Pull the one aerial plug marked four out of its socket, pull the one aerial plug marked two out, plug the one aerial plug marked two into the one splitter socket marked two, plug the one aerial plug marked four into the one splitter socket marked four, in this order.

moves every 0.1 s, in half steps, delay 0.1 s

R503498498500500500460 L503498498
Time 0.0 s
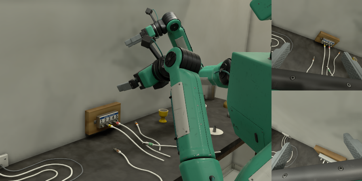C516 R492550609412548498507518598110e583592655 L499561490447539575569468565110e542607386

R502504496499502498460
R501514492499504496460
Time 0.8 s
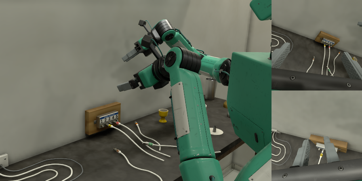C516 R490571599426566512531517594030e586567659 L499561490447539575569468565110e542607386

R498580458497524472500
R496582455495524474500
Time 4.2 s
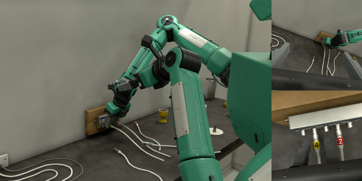C516 R477640589469591528567500574030e541532630 L499561490447539575569468565110e542607386

hold
R502498499500500500470
hold
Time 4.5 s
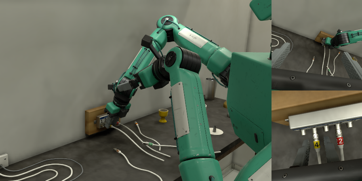C516 R477640589469591528567500574030e541532630 L499561490447539575569468565110e542607386

hold
hold
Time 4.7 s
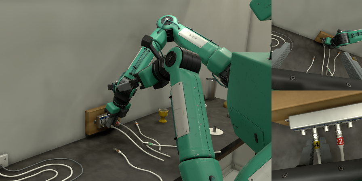C516 R477640589469591528567500574012e541532630 L499561490447539575569468565110e542607386

hold
R506498495
R511498492
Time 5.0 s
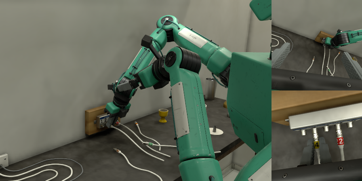C516 R477640589469591528567500574011e541532630 L499561490447539575569468565110e542607386

R516498488
R521498481
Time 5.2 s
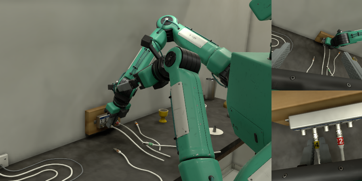C516 R477640589468590528567500574011e541532630 L499561490447539575569468565110e542607386

R522500476
R517504472
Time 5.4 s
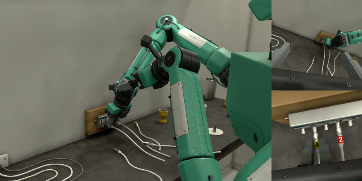C516 R479640587468591528567500574011e540531629 L499561490447539575569468565110e542607386

R492516473
R473530471
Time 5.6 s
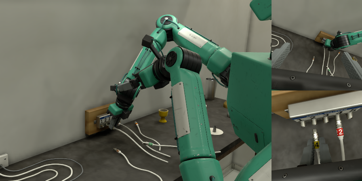C516 R480641584469591528567500574011e538532626 L499561489447539575569468565110e542607386

R464536469
R469536473
